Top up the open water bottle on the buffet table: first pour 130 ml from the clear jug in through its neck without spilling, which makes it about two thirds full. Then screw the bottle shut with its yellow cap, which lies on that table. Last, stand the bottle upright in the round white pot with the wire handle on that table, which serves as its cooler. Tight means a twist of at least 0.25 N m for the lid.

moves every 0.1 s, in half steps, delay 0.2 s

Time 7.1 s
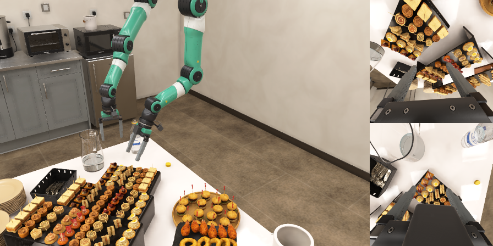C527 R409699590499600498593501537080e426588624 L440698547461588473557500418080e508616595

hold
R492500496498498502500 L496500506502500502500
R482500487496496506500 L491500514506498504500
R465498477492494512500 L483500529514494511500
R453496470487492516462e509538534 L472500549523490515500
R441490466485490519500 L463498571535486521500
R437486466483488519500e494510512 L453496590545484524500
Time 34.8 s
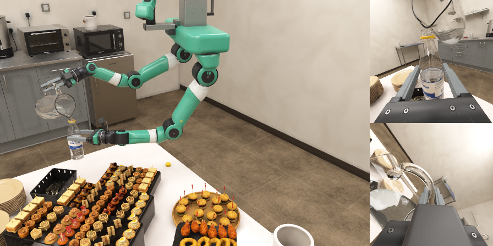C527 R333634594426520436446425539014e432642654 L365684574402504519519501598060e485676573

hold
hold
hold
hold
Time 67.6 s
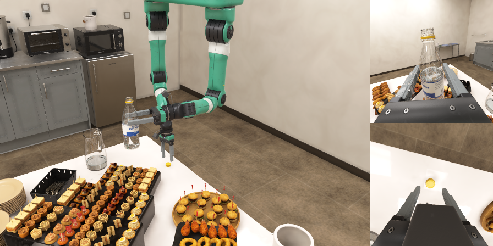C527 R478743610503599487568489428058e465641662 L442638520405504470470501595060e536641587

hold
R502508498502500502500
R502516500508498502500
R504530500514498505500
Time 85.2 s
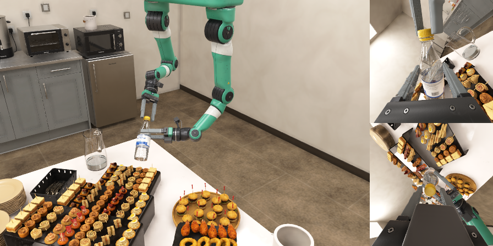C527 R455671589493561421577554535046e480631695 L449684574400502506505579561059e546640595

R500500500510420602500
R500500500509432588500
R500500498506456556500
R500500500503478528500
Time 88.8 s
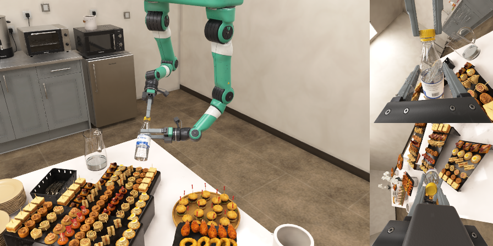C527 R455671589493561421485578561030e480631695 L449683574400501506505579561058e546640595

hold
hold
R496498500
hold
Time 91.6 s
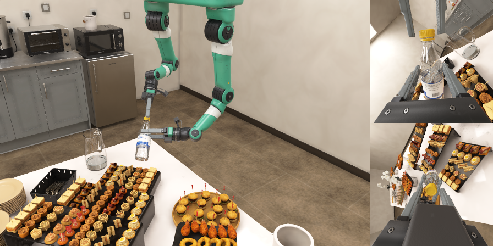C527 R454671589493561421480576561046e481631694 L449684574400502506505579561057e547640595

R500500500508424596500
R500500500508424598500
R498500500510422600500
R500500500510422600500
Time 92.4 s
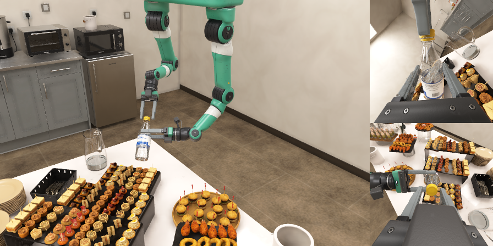C527 R454671589493561421401502510046e480631695 L449684574400502506505579561057e547640595

hold
hold
hold
hold
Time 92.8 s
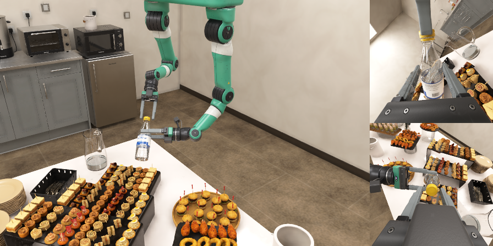C527 R454671589493561421400495505046e480631695 L449684574400502506505579561057e547640595

hold
hold
hold
R502500500
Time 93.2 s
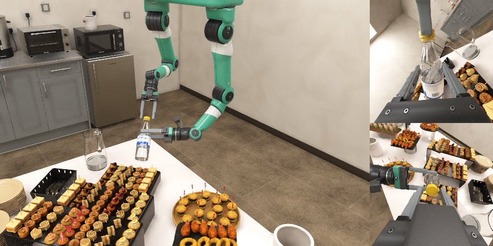C527 R454671589493561421400496506046e480631695 L449684574400502506505579561057e547640595

hold
hold
hold
R500500498500500500460
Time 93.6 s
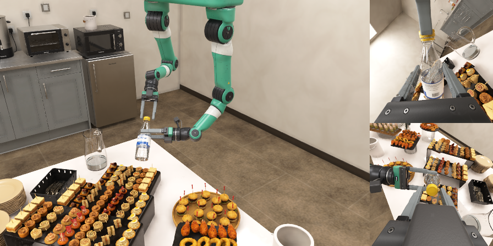C527 R455671589493561421400496506046e480630695 L449684574400502506505579561057e547640595

R500500498500500500460
R500500500500500500460
R500500500500500500460
hold
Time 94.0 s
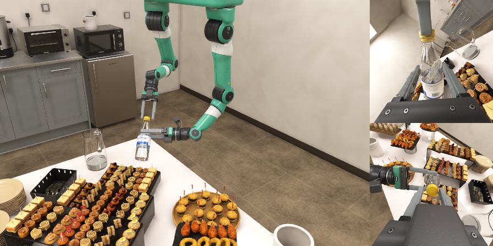C527 R455671589493561421400496506041e480631695 L449684574400502506505579561057e547640595

hold
hold
hold
R500500500500508490500
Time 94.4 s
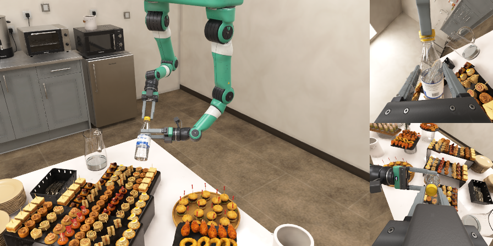C527 R455671589493561421400496506030e480630695 L449684574400502506505579561057e547640595

R500500500499514480500
R500500500499516480500
L500496498498498502500
hold
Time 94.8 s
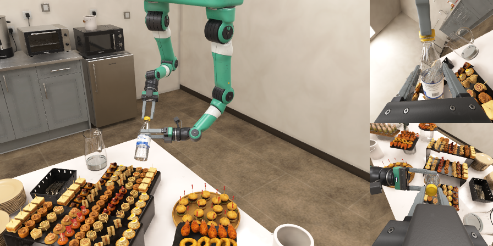C527 R455671589493561421400499508030e480631695 L449684574400503507506579561057e547640595

hold
hold
R500500500499508486500
R500500500499514478500
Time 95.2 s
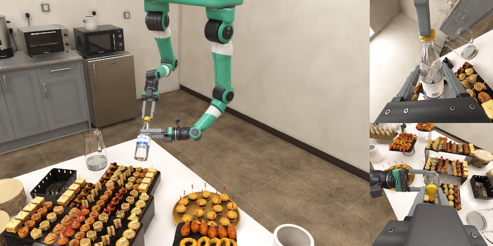C527 R455671589492561421401503512030e479630695 L449684574400504507507579561057e547640595

R500500500499514480500
R500500500499510486500 L500496496500498506500
L500494496
hold
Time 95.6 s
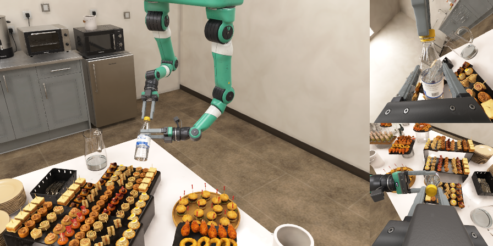C527 R454671589493561421402511517030e480631695 L449684574400504507507579561057e547640595

R502500500
hold
hold
hold
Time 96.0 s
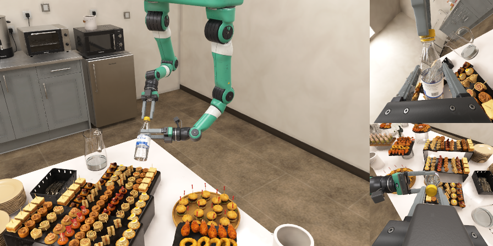C527 R454671589492561421402512518030e480631695 L449684574400503507507579561057e547640595

R502500500501508486500
R502500500499514480500
R502500500499514478500
hold
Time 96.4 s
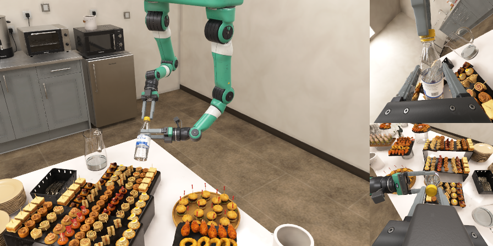C527 R454671589492561421403514520030e480631695 L449684574400503507507579561057e547640595

hold
R504500500500502494500
hold
hold
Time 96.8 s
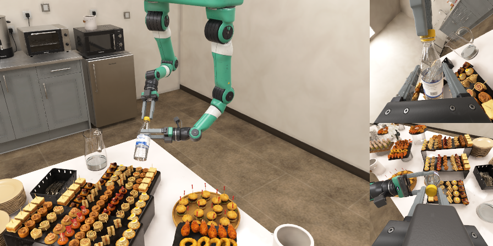C527 R454671589492561421405520525030e480631695 L449684574400503507507579561058e547640595

hold
hold
R502500498500502494500
R502498498498504490500
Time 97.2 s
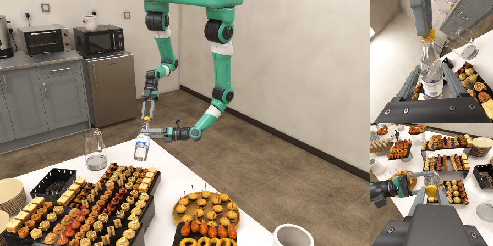C527 R454671589492561421405520525030e480631695 L449684574400503507507579561058e547640595

R502498498499510484500
R502498498499514480500
R504498498499512482500 L500498498500500502500
L500496498500500502504
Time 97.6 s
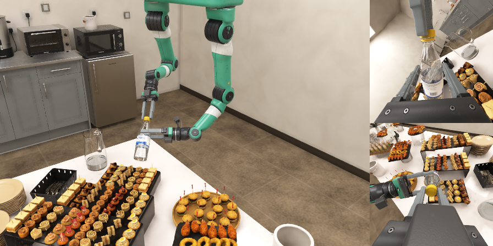C527 R454671589492561421407524528030e480631695 L449684574400503506506579561058e547640595

hold
hold
hold
hold
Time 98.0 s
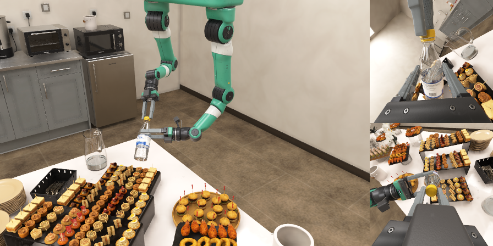C527 R454671589492561421409528531030e479631695 L449684574400504507507579561058e547640595

hold
R502500500498508488500
R502500500497514480500
R502500500497514480500
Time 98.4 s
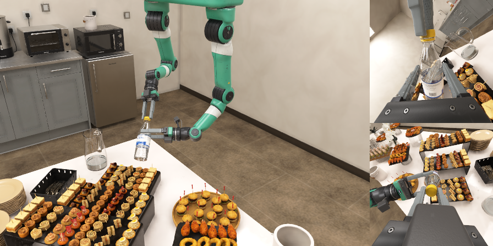C527 R454671589492561421409529531030e479631695 L449684574400504507507579561058e547640595

hold
hold
hold
hold
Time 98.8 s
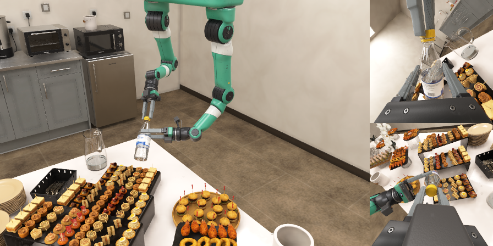C527 R454671589492561421414537537030e479631695 L449684574400503507507579561057e547640595

R502500500500506490500
R502500500499510484500
R502500500499510484500
L500498500498498502504
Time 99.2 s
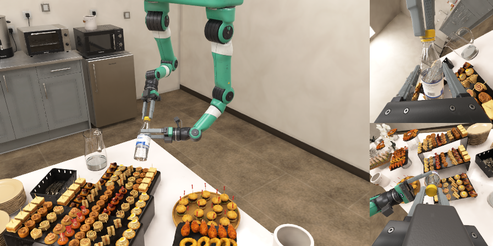C527 R454671589492561421416538538030e479631695 L449684574400503507507579561057e547640595

hold
hold
L498498498
hold
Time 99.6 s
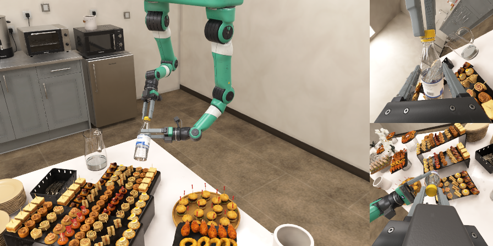C527 R454671589492561421419542541030e480631695 L449684574400503506506579561056e547640595

hold
hold
R502498500500500496530
hold
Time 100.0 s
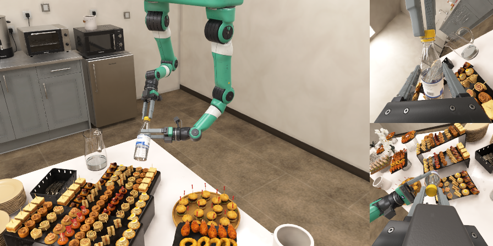C527 R454671589492561421419542541030e480631695 L449684574400503506506579561056e547640595

hold
hold
R502500498
R500500498
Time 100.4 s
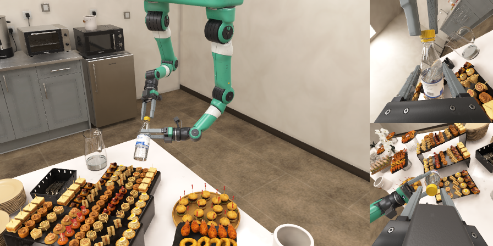C527 R454671589493561421420543541047e480631695 L449684574400503506506579561056e547640595

hold
hold
R500500500
hold
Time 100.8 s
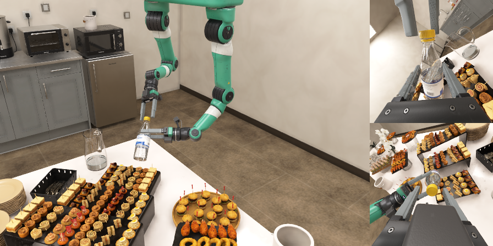C527 R454671589493561421420544541060e480631694 L449684574400502506506579561056e547640595

R500498502
R500496506 L500498502502500500500
R502492510 L500500504508500500500
R502490512500498502500 L498500508518500499500
